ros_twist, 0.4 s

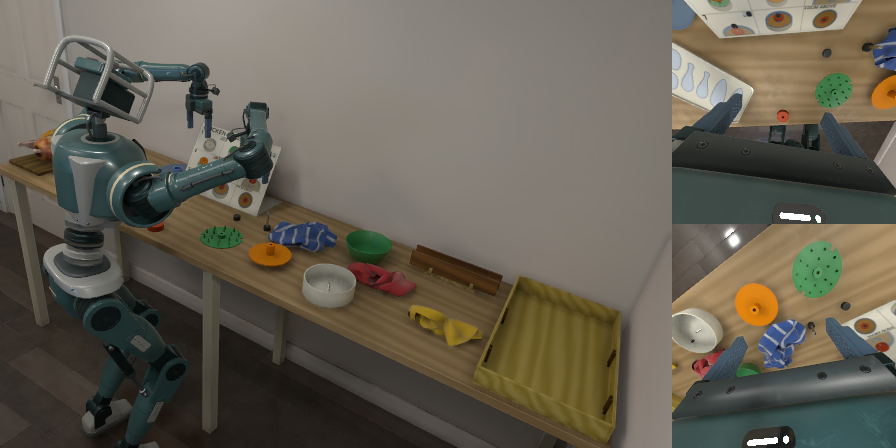R 449 -171 292, 0 0 -100, 0 100 0, 110. L 449 174 337, 0 0 -100, 0 -100 0, 110. Base. Camera -497 -1410 941, 66 59 -46, 71 -69 13

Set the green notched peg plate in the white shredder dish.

right_twist: {linear: {x: 0.000, y: 0.000, z: 0.000}, angular: {x: 0.00, y: 0.00, z: 0.00}}
right_gripper: {position: 0.110}
left_twist: {linear: {x: 0.000, y: 0.000, z: 0.000}, angular: {x: 0.00, y: 0.00, z: 0.00}}
left_gripper: {position: 0.110}
cmd_vel: {linear: {x: 0.034, y: 0.092}, angular: {z: 0.019}}
